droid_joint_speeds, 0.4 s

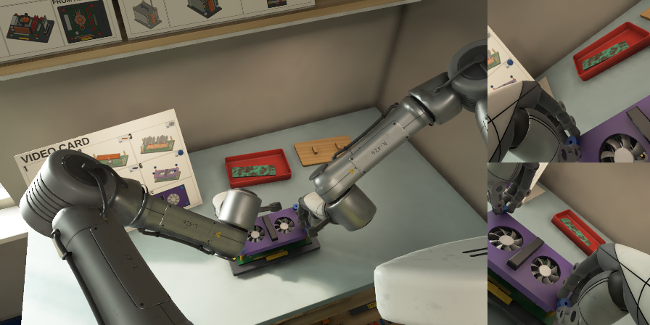R joints 103 43 -114 121 -134 59 -65, 524 -88 905, 0 1 -100, 100 8 0, 7, tips 17 41 133, 26 64 135, 7 64 134, -11 44 65. L joints 98 45 -123 123 35 -62 128, 601 95 905, 0 1 -100, -100 -8 0, 7, tips 17 -40 133, 25 -63 135, 6 -64 134, -11 -44 64. Torso joints 730. Base. Camera 33 223 1734, 67 -19 -72, -31 -95 -3

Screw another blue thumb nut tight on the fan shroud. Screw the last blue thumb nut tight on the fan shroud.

[-0.21, -0.43, 0.32, -0.65, 1.06, 1.11, 1.30, 1.00, -0.001, -0.008, 0.005, 0.002, 0.006, 0.003, -0.001, 0.002, 0.002, 0.000, 0.003, -0.007, 0.03, 0.30, -0.29, -0.47, -0.79, 1.99, -1.49, 1.00, 0.001, -0.008, -0.004, 0.000, 0.005, -0.002, 0.000, 0.004, -0.002, 0.000, -0.002, -0.005, 0.003, 0.000, 0.000, 0.000]
